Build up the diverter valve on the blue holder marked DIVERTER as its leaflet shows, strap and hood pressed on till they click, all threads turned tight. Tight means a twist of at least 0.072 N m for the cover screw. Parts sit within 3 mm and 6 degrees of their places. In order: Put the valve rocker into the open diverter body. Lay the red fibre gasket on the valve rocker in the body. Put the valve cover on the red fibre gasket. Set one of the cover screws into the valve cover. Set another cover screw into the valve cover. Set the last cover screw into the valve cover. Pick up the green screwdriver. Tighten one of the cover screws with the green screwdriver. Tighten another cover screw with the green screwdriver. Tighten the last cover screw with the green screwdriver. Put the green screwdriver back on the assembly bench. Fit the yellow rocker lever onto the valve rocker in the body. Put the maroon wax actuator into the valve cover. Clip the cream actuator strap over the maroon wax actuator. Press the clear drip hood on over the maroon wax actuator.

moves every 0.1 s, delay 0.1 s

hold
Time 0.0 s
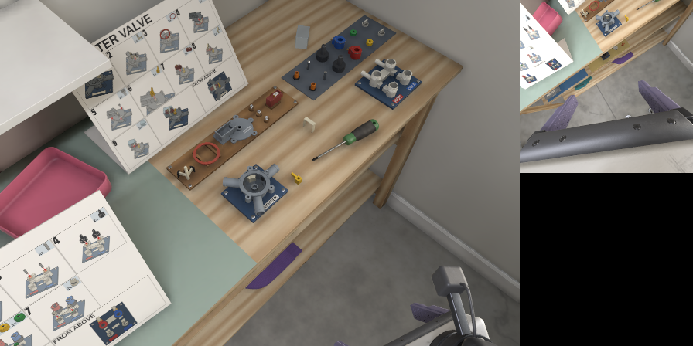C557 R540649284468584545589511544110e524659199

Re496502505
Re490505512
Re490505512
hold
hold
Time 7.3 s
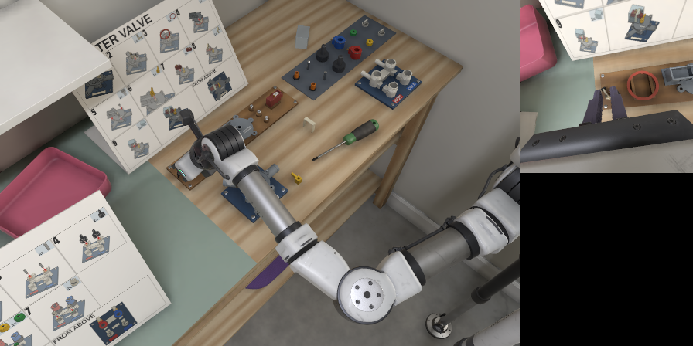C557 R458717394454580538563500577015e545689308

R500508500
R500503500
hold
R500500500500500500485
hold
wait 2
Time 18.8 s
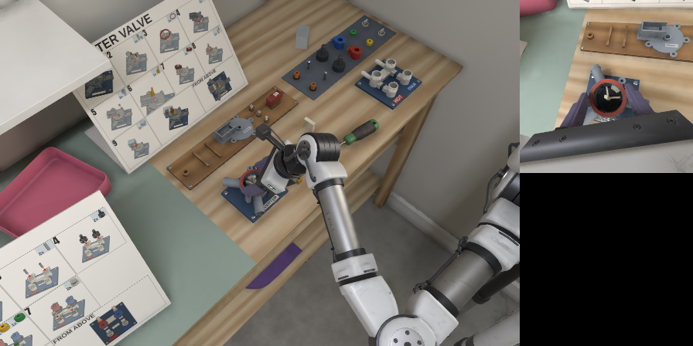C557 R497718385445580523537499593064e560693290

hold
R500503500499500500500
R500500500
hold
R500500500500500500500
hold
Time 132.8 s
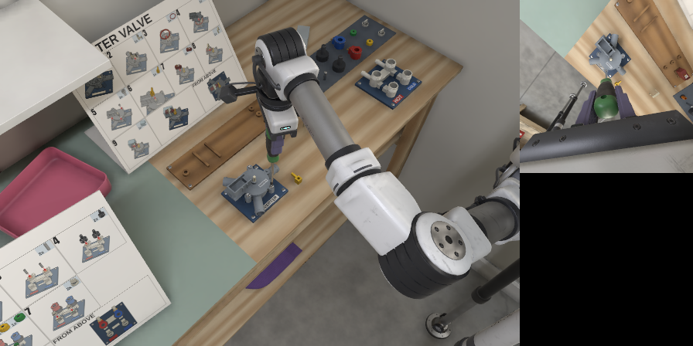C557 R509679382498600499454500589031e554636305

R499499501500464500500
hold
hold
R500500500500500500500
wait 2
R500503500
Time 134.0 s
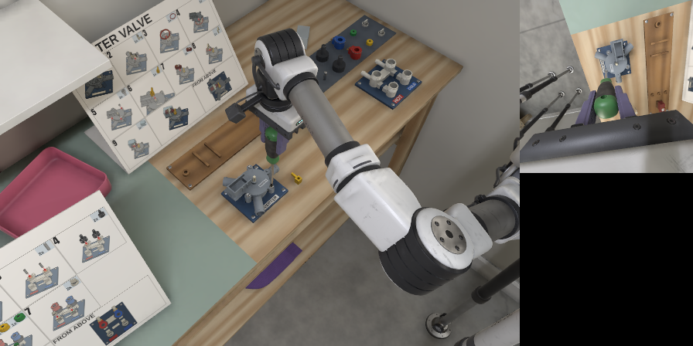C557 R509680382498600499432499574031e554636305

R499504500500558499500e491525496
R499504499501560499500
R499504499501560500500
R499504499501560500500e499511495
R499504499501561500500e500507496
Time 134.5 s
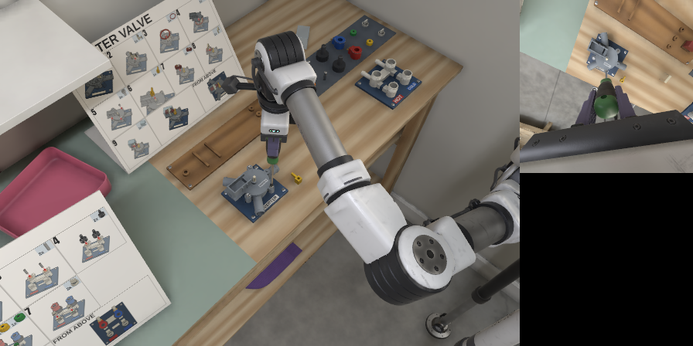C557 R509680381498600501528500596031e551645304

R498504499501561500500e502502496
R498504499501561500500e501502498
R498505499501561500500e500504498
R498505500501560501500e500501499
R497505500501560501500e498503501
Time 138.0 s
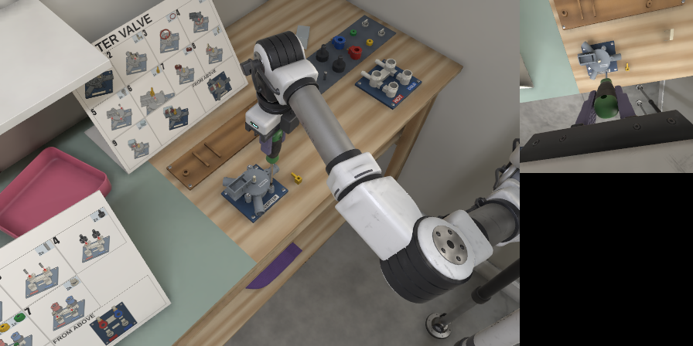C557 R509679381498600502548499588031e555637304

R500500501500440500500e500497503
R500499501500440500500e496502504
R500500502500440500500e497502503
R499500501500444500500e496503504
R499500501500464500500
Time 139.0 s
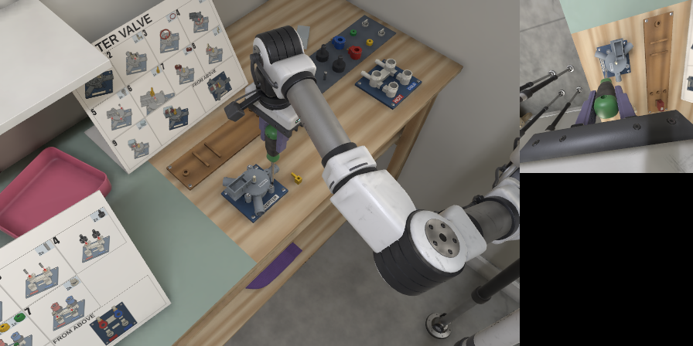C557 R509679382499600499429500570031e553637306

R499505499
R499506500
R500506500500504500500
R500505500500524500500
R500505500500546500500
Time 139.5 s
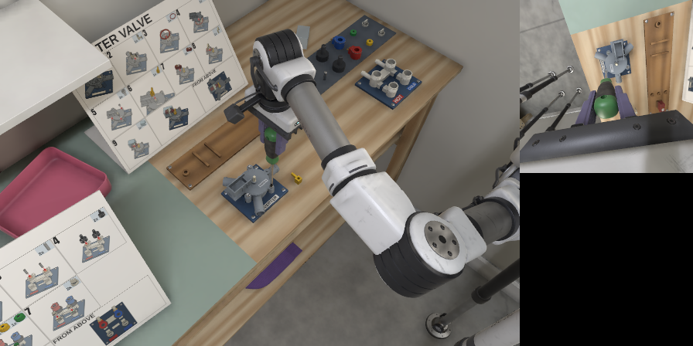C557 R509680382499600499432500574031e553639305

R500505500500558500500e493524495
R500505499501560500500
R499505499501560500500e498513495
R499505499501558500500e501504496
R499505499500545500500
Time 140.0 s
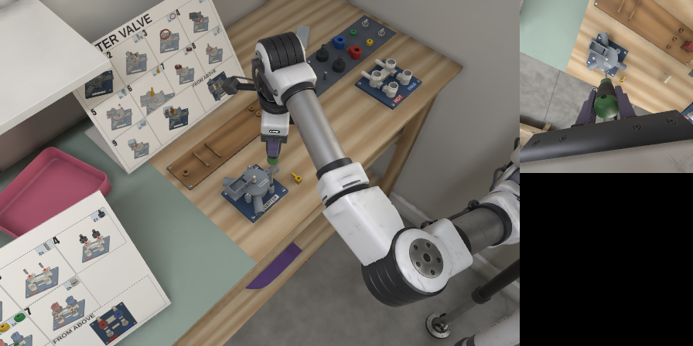C557 R509680381498600501527499596031e551645304

R499505500500531500500
R499505500500523500500e500504498
R499505500500521500500e503496497
R499505499500521501500e504495497
R499505500500521501500e501501498
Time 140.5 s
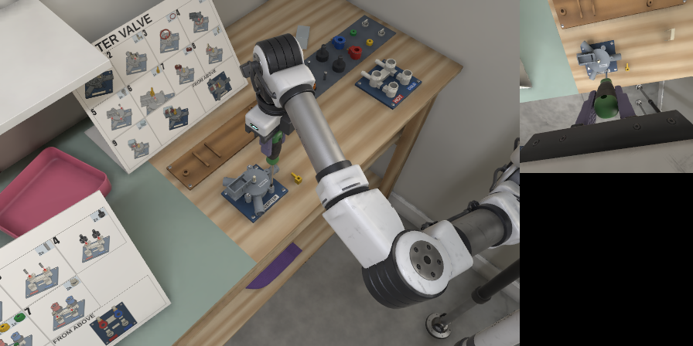C557 R509680381499600503571499571031e551645303

R499505500500521500500
R498505500500521500500
R498505500500521500500
R499505500500521501500e500502499
R499505500500521501500e504494497
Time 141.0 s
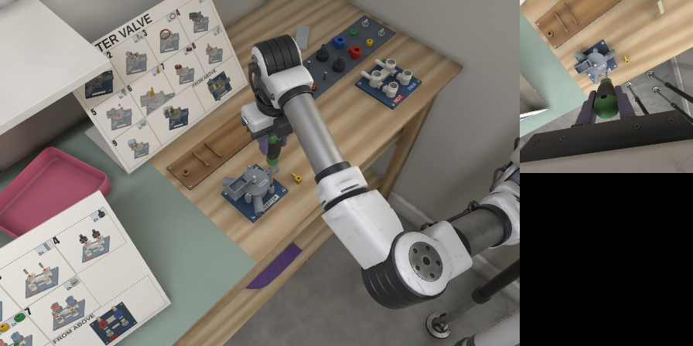C557 R509680381500600503591498541031e551647304

R498505500501521501500e503495498
R498505500500521500500
R498505500500521501500
R499505500500521501500
R498505500500521501500
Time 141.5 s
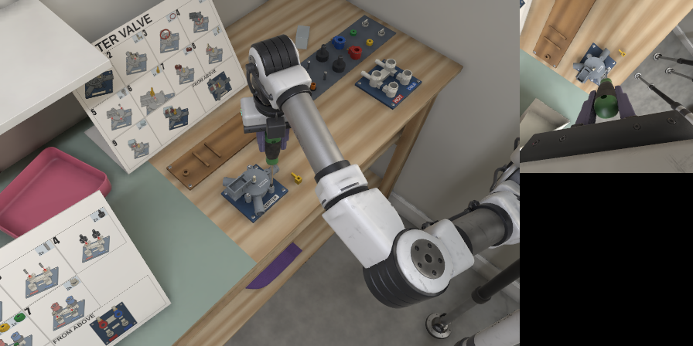C557 R508680381501600503600499507031e551646304

R498505500500521501500e500501499
R499501500500500500500e500500500
hold
hold
hold
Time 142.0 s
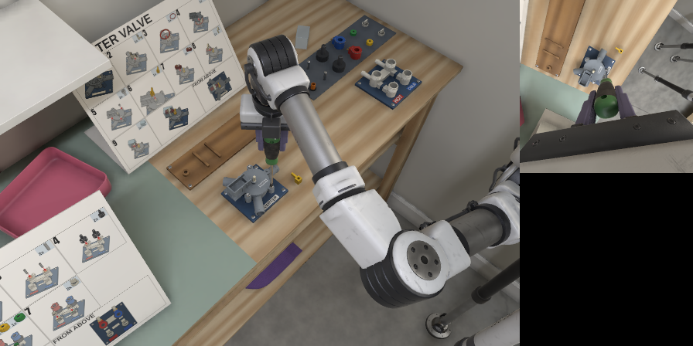C557 R508680381502600503600498496031e550647304

hold
R499499500
R497490499500499500500
R494481498500494501500
R493483498500475501500
R494492499500455501500
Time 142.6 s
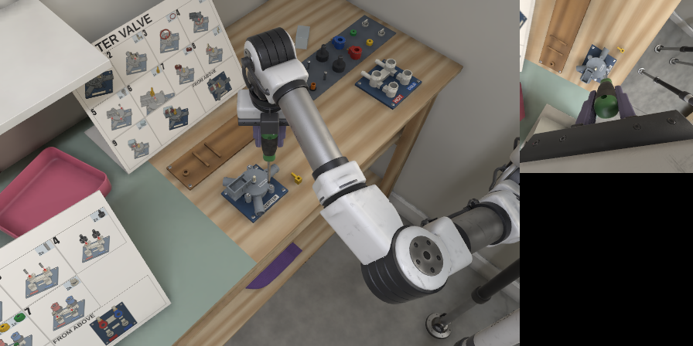C557 R506675380501600503599499511031e551643305

R494497498500445501500
R494498497500443501500
R494498497500442501500e505487502
R494498498500442501500e501494503
R493499498500442500500e498499504
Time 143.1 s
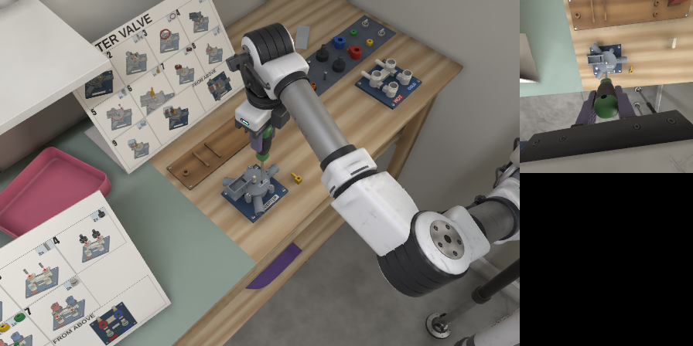C557 R503674379497600502542500591031e554636306

R493499497500442500500e497500505
R493499497499442500500e498497506
R493499497499442501500e496501505
R493500497500442501500e498498505
R494501497500442500500e498500504
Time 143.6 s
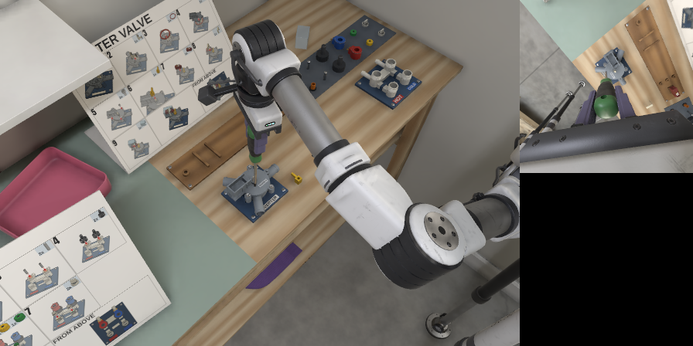C557 R499674378497600498442500582031e553636308

R494500497500442500500e497500505
R495500498500442500500e499496505
R496500498500443500500e499499503
R496501499500448501500e497503502
R495507499500467500500
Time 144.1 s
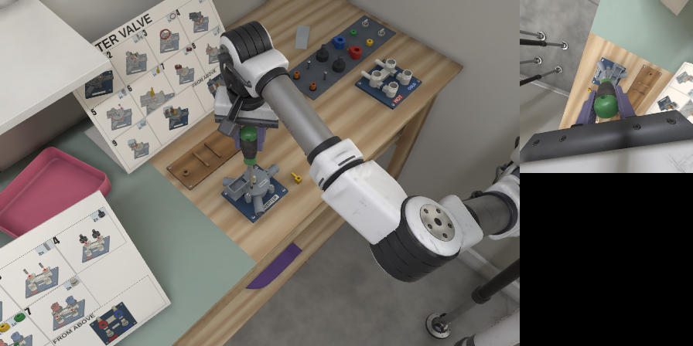C557 R497674377501600497400500494031e552635310

R494512498500486500500
R496510498
hold
R500500500
hold
hold
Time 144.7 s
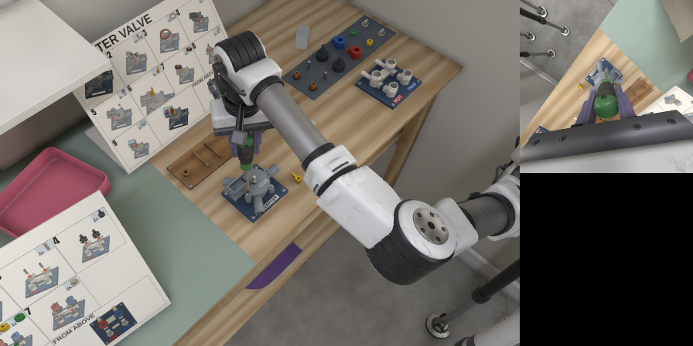C557 R495677376501600497402500482031e551637310

R500500500500499500500
hold
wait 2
R499500500501500500500
R499502500
R499504500
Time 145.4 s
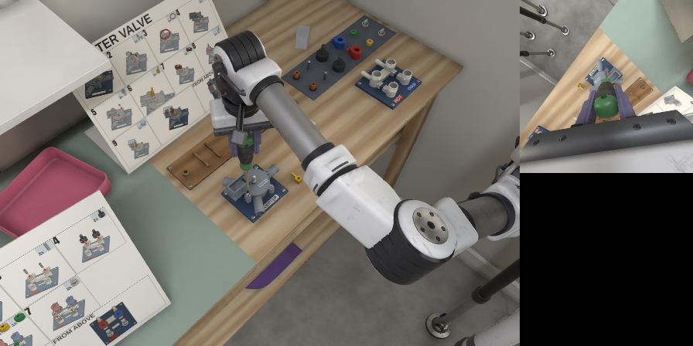C557 R495678376501600498402501481031e551637309

R500505500
R500505501
R500506501
R500500500500500500500
hold
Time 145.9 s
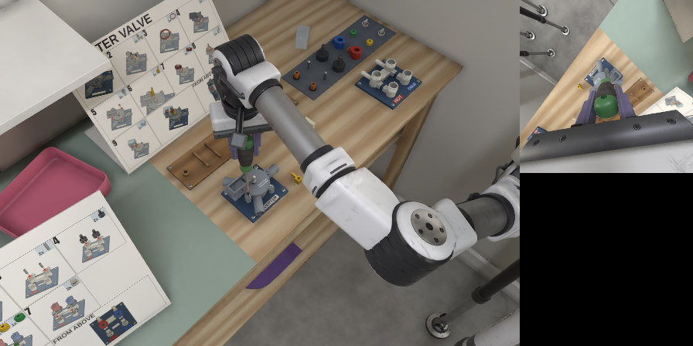C557 R495679376501600497402501481031e551638310

hold
hold
hold
hold
R500502502501499500500
R500504502501503500500
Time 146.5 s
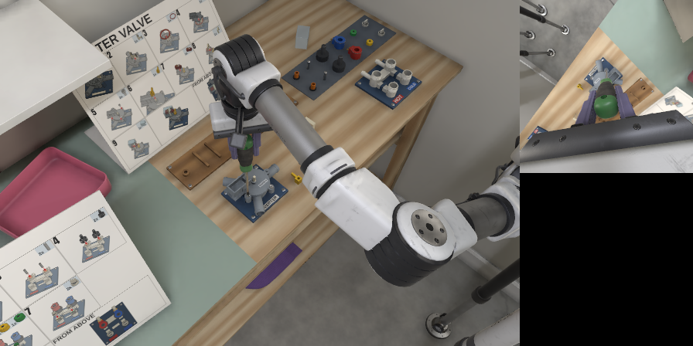C557 R495679376501600498402501481031e551638309

R500505502501523500500
R500505502502545500500
R501505502502557500500
R501505501502560500500
R501505501502560500500
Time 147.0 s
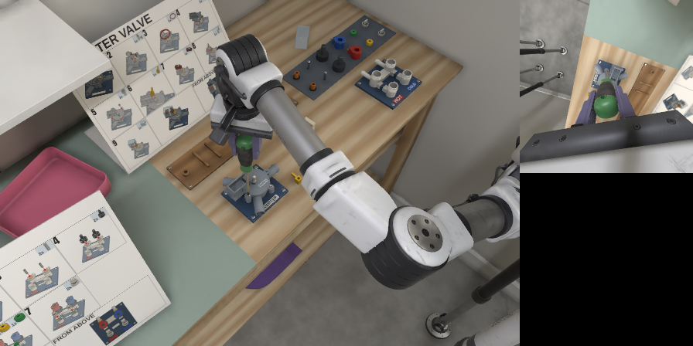C557 R496679376499600497409501542031e549642308

R500505500502560499500
R500505500502560499500e501506494
R500504500502560499500
R500504500502560500500
R499504500502560500500e502503495
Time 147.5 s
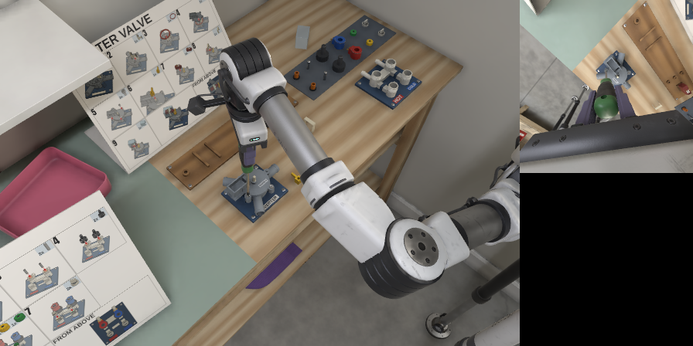C557 R496679376498600500494500600031e549646306

R499504500502560500500e502502496
R499504500502560500500e500505497
R498504500501560500500e501502497
R498504500501560500500e500503498
R498504500502560500500e500504498
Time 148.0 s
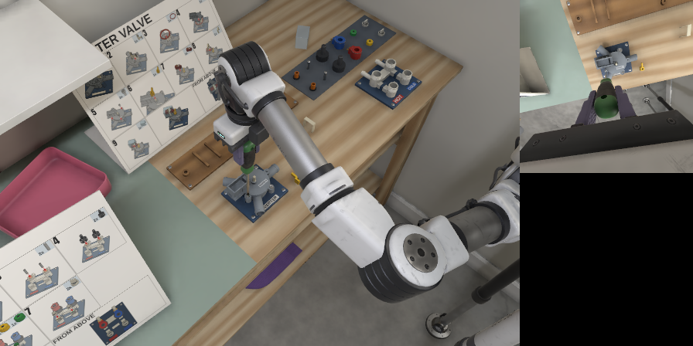C557 R496679375500600502585499553031e549645306

R498504500502560500500e500502499
R497504501502559501500e498504501
R497504502501559501500e499502501
R497504502501560501500e499500502
R498504502502560501500e498503501
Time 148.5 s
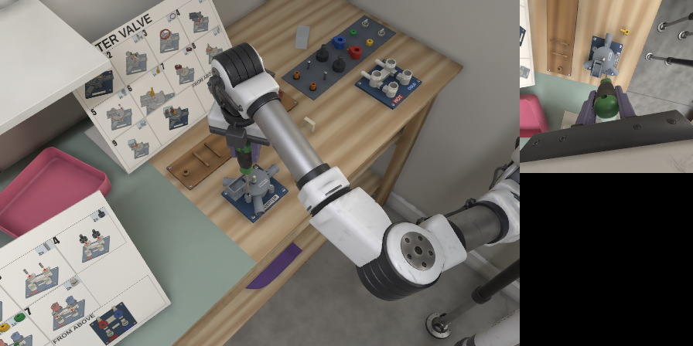C557 R495680375503600502588498452031e549645307

R498504502502560501500e500498501
R498504503502560501500e499499502
R498504503502560501500e498504501
R498504503502560501500e500500500
R499504503502560500500
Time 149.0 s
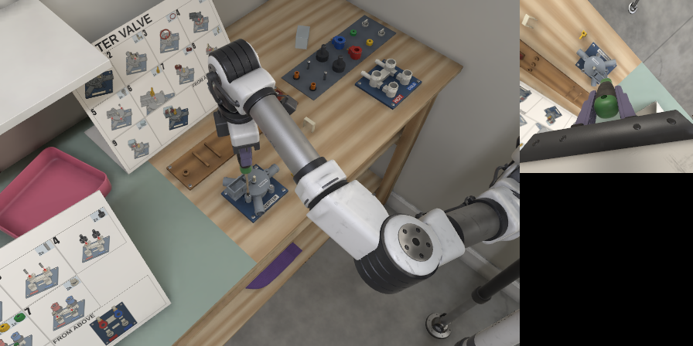C557 R495680376504600499500499400031e548644309

R499504503502556501500
R499504503502536501500
R499504502502514500500
hold
hold
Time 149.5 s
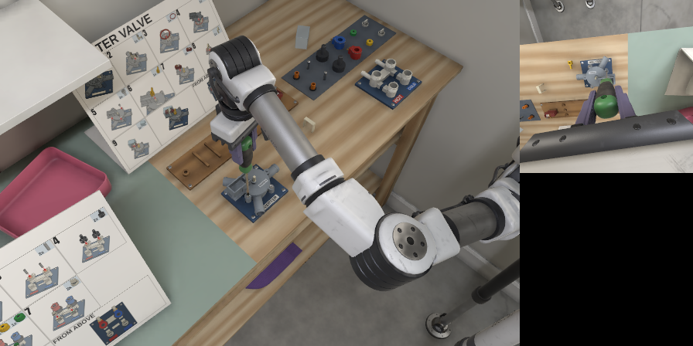C557 R495680376504600498440500420031e547646310

R499499502
R499495502502497501500
R499495501502476501500e505491497
R499496500502454501500
R500499498501443500500
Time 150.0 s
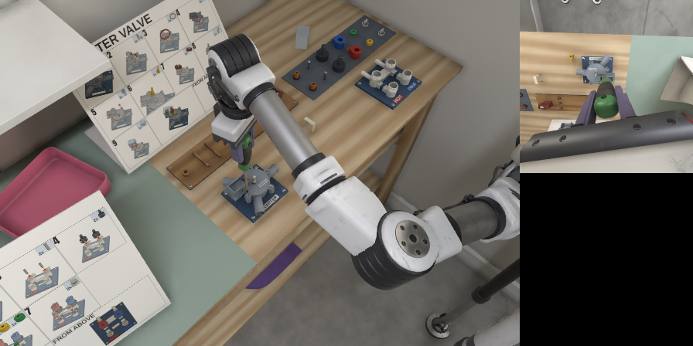C557 R494678376503600500469501405031e548643310

R500500498500441500500
R500500498499440499500
R501499498499440499500
R501500498500440500500e509483498
R501500499500440500500e507490496
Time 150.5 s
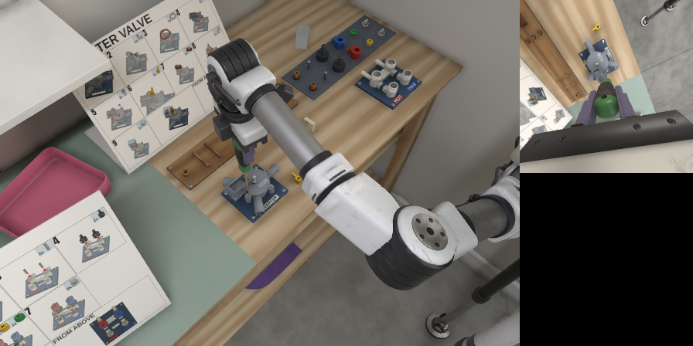C557 R495678375503600503569500428031e552637308

R501499499500440500500e504495497
R501500499500440500500e501502496
R501500500500440500500e501501497
R502500500500440499500e500502498
R502499500499440499500e501499499
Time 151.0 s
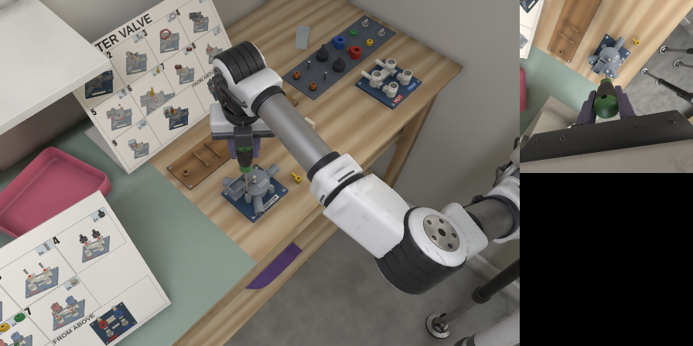C557 R495678375500600504596499527031e553636306

R501500501499440500500e500501500
R501500501499440500500e500499501
R501500501500441500500e499502500
R500499501500441500500e499500501
R500500501500440500500e499498503
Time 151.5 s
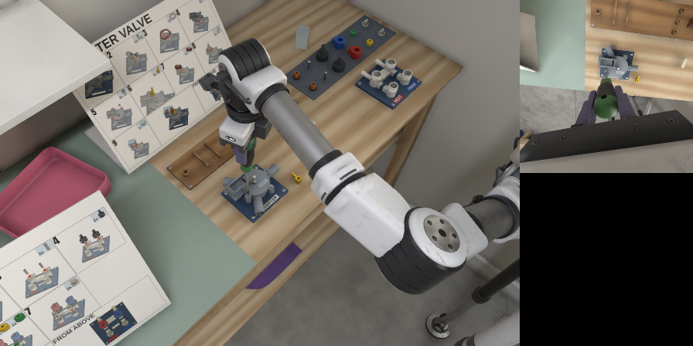C557 R496678376498600502522499598031e553636306

R500500502499440500500e498499504
R500500502499440500500
R500500501500440500500e497501504
R500499501500444500500
R499500501500464499500
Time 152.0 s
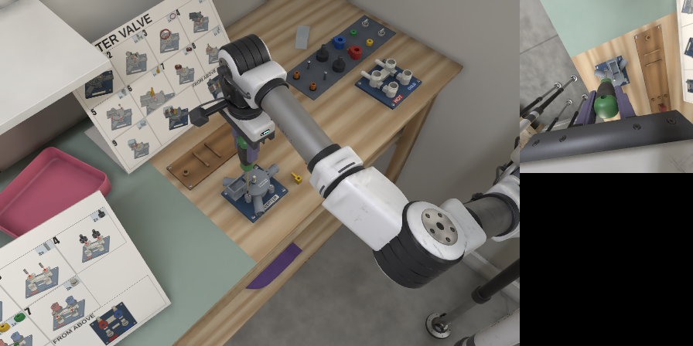C557 R496678376499600499425500566031e553635308

R499499500500486500500
R500500499500497500500
hold
hold
R500502500
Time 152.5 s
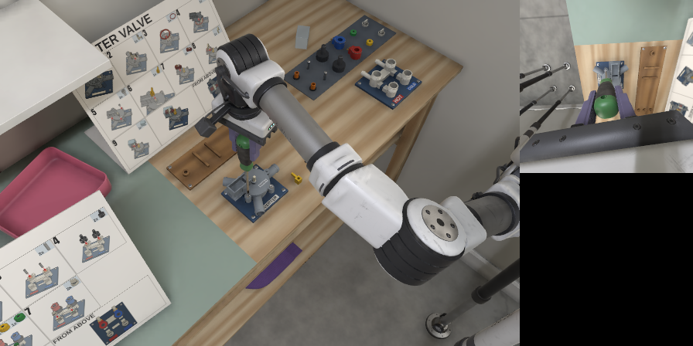C557 R495678376500600499417500556031e553634309

R500504500
R500506500
R500507500500504500500
R500507500500524500500e496514495
R500507499500546500500e495518494
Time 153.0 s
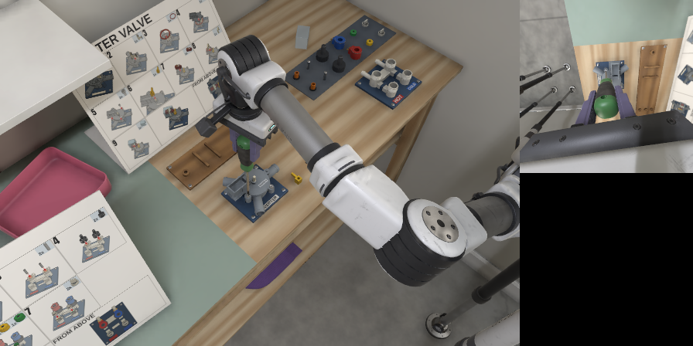C557 R496679376499600499425500566031e552636308

R500507499500558500500
R500507499501560500500
R499507499501561500500
R498507499501561500500
R498507500501561501500
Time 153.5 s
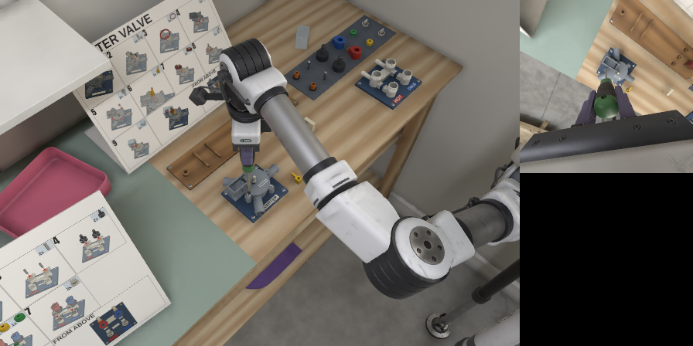C557 R496679376499600501521499598031e550644306

R498507500501561501500e500507496
R498507500501561501500e501504496
R497507500502560501500e498510497
R497507500502560501500e500502498
R496507501502561501500e501501498
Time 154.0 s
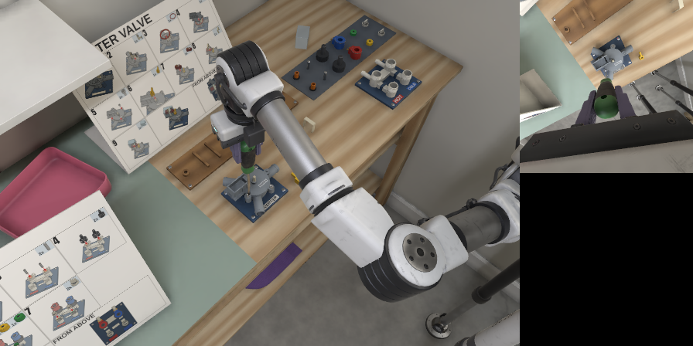C557 R496679375501600502596498527031e549645306

R497508502502561501500e500503499
R497508502502561501500e499503500
R497508503502561501500e498506500
R497508503503561500500e498504500
R497508503503561500500e499502500
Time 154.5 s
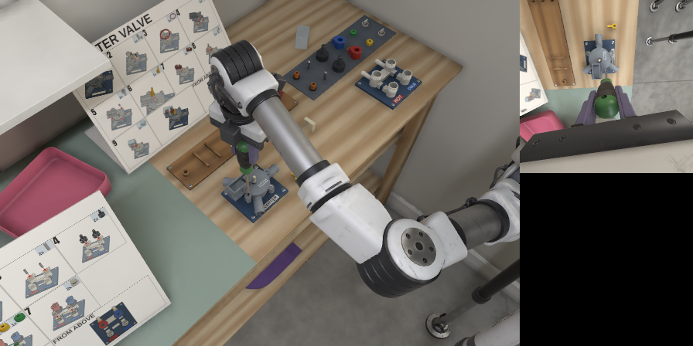C557 R495679375503600501569498428031e549645308

R498508503503561500500e498505500
R499508504502561500500e500501500
R499508504502560500500e499502500
R499508504503560499500e497509500
R499507503503557499500
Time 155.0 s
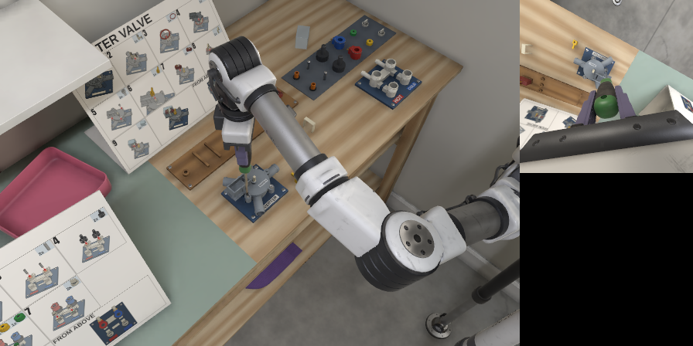C557 R495679376503600498469499405031e548644310

R500502503502537499500
R500498503502511500500
R500497501502479500500
R500497498500455500500
R500499498499443500500
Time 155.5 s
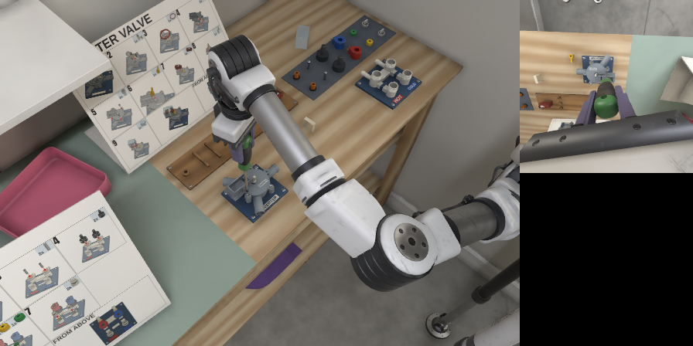C557 R494678376503600500469501405031e548645309

R500500499500441500500
R500500498500440500500
R500500498500440499500
R501499499500440499500
R501500499500440500500
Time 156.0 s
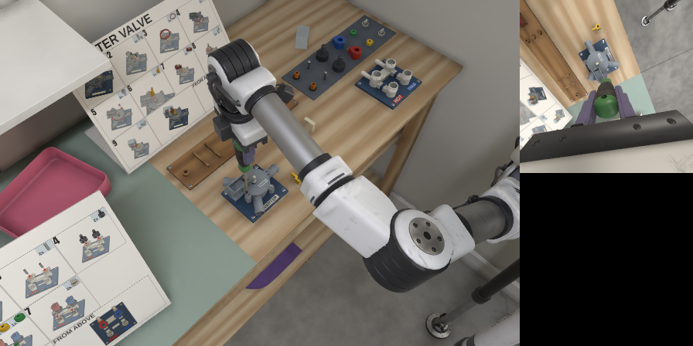C557 R495678375503600503569500428031e551639308

R501500499500440500500
R501500499499440500500e503497497
R502499500499441500500
R502500500500441500500e500504497
R501499500500440500500
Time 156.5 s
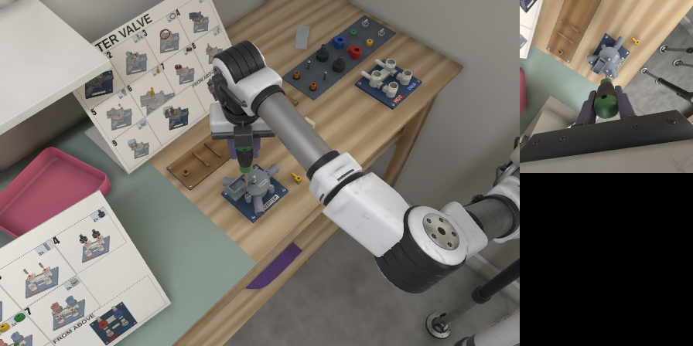C557 R495678375500600503596499527031e553636306

R501500501500440499500e500501499
R501500501500440500500e499499501
R501500501500440500500e498503500
R500500501499440500500e499500502
R500500502499440500500e500496504
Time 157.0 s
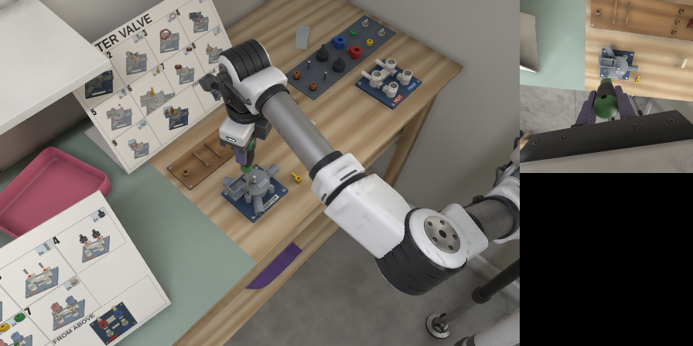C557 R496678376498600502521499598031e553636306

R500500501499440500500e499499503
R500499501500440500500e497502503
R500500501500440499500
R500500501500444499500e497501504
R500499501500464500500
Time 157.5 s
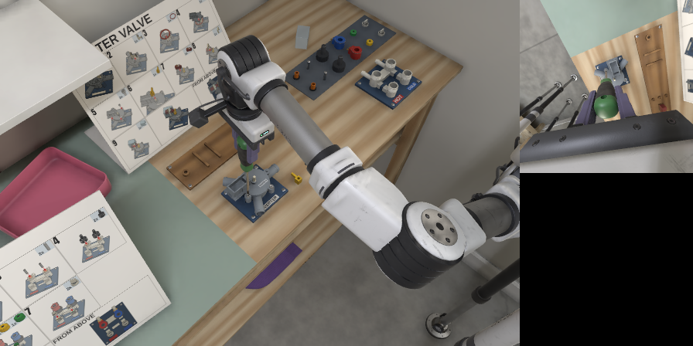C557 R496678376499600499425500566031e553635308

R499500501500486500500e497506501
hold
R500500500
hold
R500500498
R500501498
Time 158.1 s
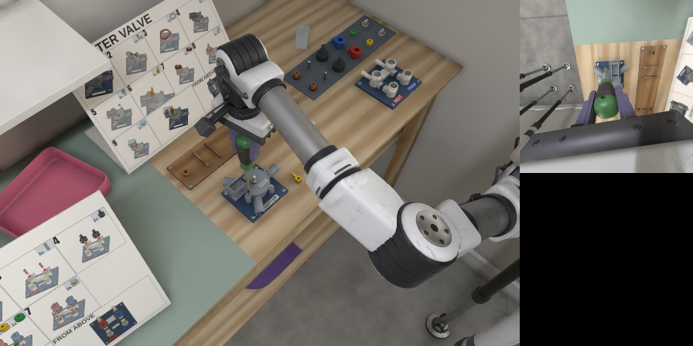C557 R495678376500600499417500556031e552637308

R500503499
R500504500
R500505500
R500505500500504500500
R501505501501524500500
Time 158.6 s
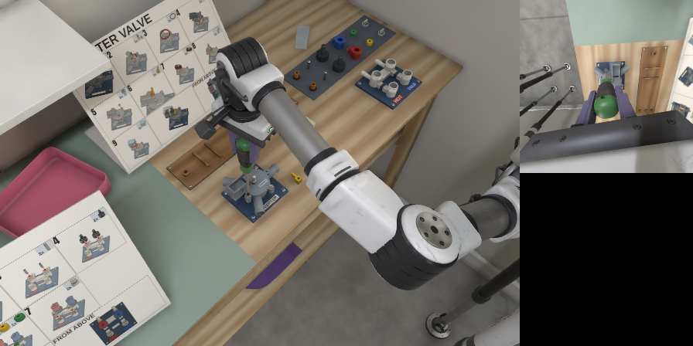C557 R495680376499600498418500557031e552637308

R501504501501546500500
R501504501501557500500
R500504500501560500500
R500504500501561500500
R499504500501561499500
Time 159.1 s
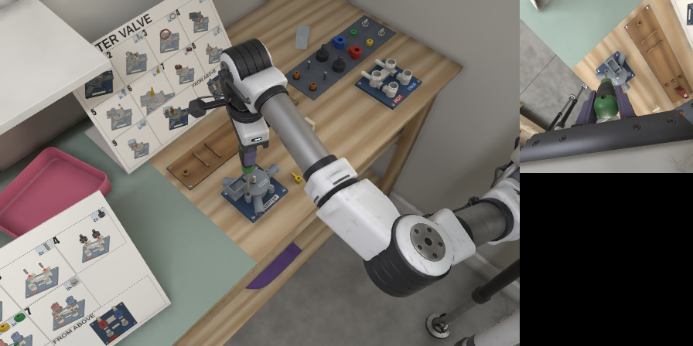C557 R496680376498600500489500599031e550644306

R499504500501561499500e498509497
R499504500501561500500e500505497
R499504500502560500500e499508497
R498504500502560500500e500501499
R498504500501561500500e500501499
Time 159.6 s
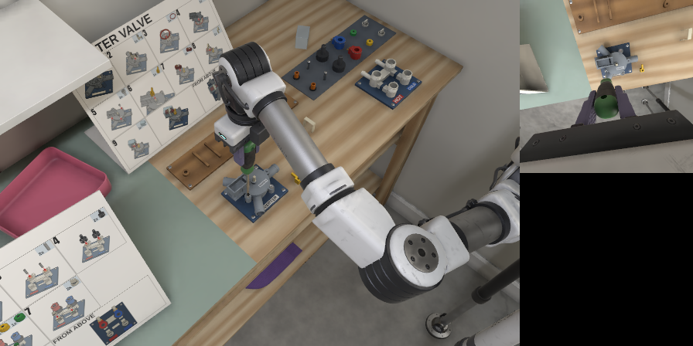C557 R496680375500600503582499557031e549646306

R498505501501561501500e499503500
R498505501501561501500e499501501
R497505501502561500500e498503501
R497505501502561500500e499499502
R497505502502560501500e499499502
